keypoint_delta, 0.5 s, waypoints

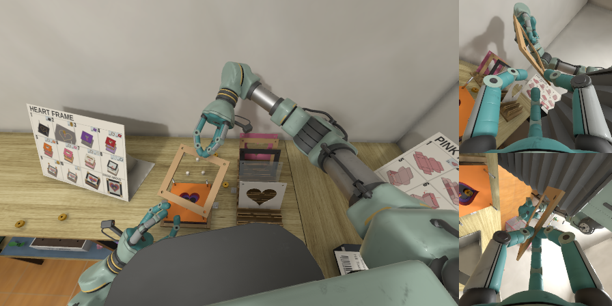R -67 380 321, -37 47 -80, -19 -88 -43, 0, tips 0 -10 146, 6 5 144, -4 5 145. L -159 471 190, 71 -43 55, -19 -88 -43, 33, tips 0 24 146, 21 -12 146, -21 -12 146. Base. Camera 669, 0 76 64, 100 0 0

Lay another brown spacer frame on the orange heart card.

R500500500505520509496481490t500523485i475484479m524484478 L518481518508515504502495493t500494500i494503500m506504500 B500500500
